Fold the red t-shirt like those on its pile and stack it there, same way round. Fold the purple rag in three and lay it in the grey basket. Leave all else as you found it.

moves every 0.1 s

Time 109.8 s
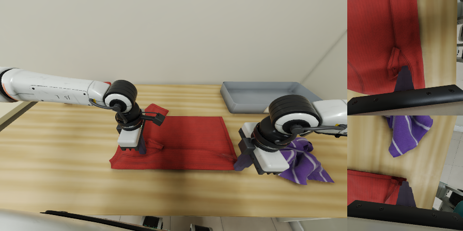C546 R556609289500600500499500400000e620520257 L469611305500600500499500400000e396529298 E509546

R500502505 L500501504
R500501508 L501500506
R500501511 L501500508
R500501513 L500500511
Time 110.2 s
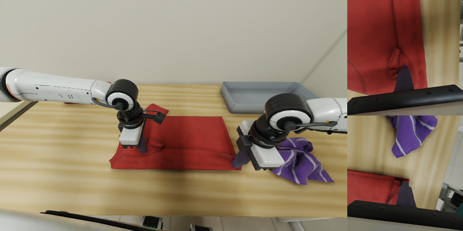C546 R556610293500600500499500400000e619521259 L469611308500600500499500400000e396530298 E509546

R500501514 L500500513
R500501515 L501500515
R500500515 L502500517
R500500513 L501500518
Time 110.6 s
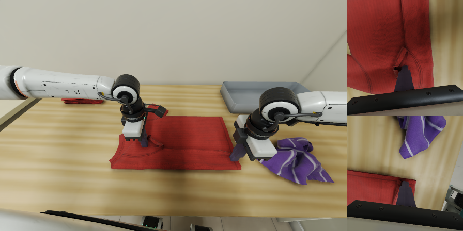C546 R556610299500600500499500400000e617521262 L470611314500600499498499400000e397530299 E509546

R500501512 L501500519
R500501511 L501500520
R501501511 L501500521e505498503
R501500512 L501500521e505498503
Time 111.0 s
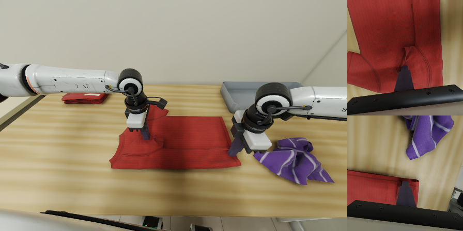C546 R556611304500600500499500400000e616522264 L470611323500600499498499400000e400530300 E509546

R500500512 L501500521e507500504
R500501512 L501500520e507500504
R500501513 L501500520
R500500514 L501500519
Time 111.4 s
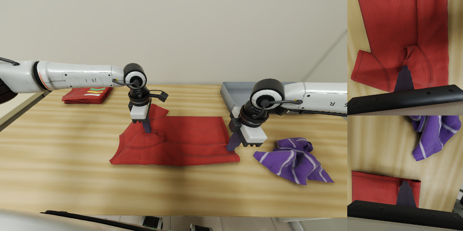C546 R556611310500600500499500400000e614522267 L470611332500600499499499400000e403530302 E509546

R500500514 L500500518
R500497516e493497506 L500497518
R500494518 L500494517
R501489520 L499489517
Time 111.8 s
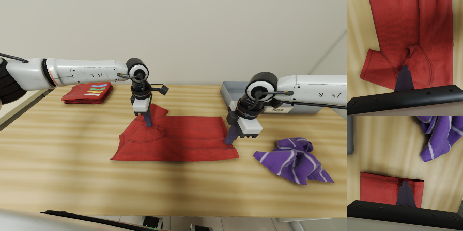C546 R556609317500600500499500400000e611521269 L471610340500600499499499400000e406530304 E509546

R501486520 L499485517
R501483522 L499483517
R501484521 L499484515
R500490513 L499490510
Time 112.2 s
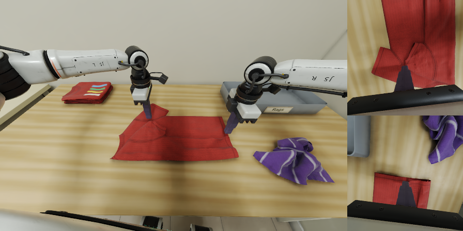C546 R557603325500600500499500400000e607520272 L470604346500600499498499400000e409528305 E509546

R501496504
L500500500
R500500500
R499501500 L500500497
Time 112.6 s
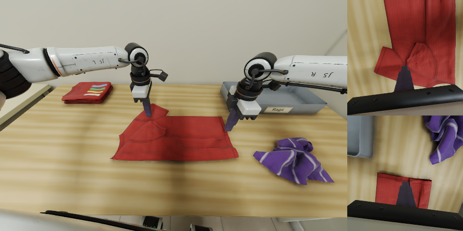C546 R557602327500600500499500400000e607520273 L470602348500600500498500400000e409528305 E509546

R493501494 L501501483
R487501488 L501502467
R486501487 L501503462
R487503488 L501503464e487496493
